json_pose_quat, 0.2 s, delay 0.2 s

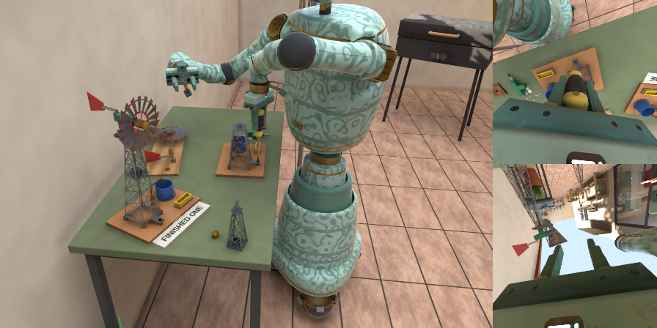R 538 -114 307, 25 97 -7, -97 25 0, 46. L 326 5 174, 0 0 -100, 91 41 0, 33. Base. Camera 939 1035 729, -41 -75 -51, -88 48 0
{"right": {"position": [0.538, -0.114, 0.307], "rotation": [0.540, -0.449, 0.576, 0.418], "gripper": 0.046}, "left": {"position": [0.326, 0.005, 0.174], "rotation": [0.002, -0.542, -0.841, -0.001], "gripper": 0.033}, "base": [0.000, 0.000, 0.000]}

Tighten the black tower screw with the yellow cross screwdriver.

{"left": {"position": [0.326, 0.007, 0.173], "rotation": [0.004, -0.852, -0.523, -0.002], "gripper": 0.023}}
